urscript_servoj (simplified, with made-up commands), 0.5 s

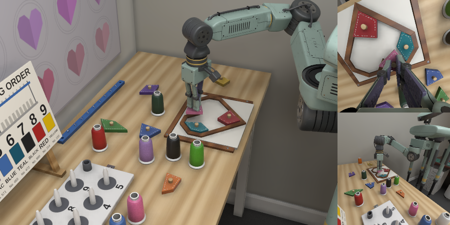R joints 64 108 -76 123 112 -92 70, 606 9 81, 0 -1 -100, 15 99 -1, 10. Torso joints 570. Base. Camera 41 964 829, 47 -67 -58, -83 -56 -2
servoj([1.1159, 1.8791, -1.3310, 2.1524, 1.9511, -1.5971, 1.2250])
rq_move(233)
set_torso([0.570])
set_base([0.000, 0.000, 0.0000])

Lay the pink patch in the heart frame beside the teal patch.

servoj([1.1174, 1.8496, -1.3682, 2.1768, 1.9116, -1.5740, 1.3146])
rq_move(255)
set_base([0.000, 0.000, -0.0001])
